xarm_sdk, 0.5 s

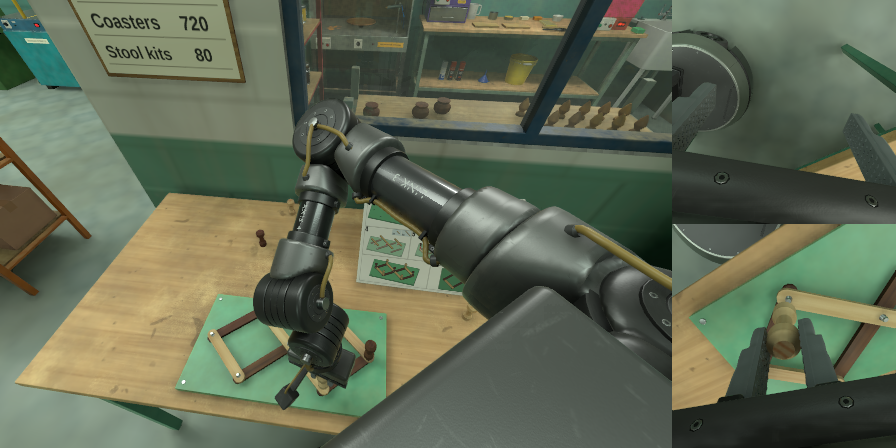R 282 -113 144, 0 0 -100, 82 58 1, 25. L 329 450 164, 0 0 -100, 99 13 0, 110. Base. Camera 116 -41 770, 59 -36 -72, -52 -85 0
right.set_servo_cartesian([282.0, -113.4, 144.1, 179.7, -0.1, 125.3])
right.set_gripper_position(196)
left.set_servo_cartesian([329.1, 450.2, 163.5, 180.0, -0.1, 97.2])
left.set_gripper_position(850)
base.move(0.0, 0.0, 0.0)

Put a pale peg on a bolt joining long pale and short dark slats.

right.set_servo_cartesian([283.8, -113.5, 143.4, 179.8, -0.2, 125.2])
right.set_gripper_position(0)
left.set_servo_cartesian([331.0, 450.1, 163.0, 179.9, -0.2, 97.2])
base.move(0.0, 0.0, -0.1)
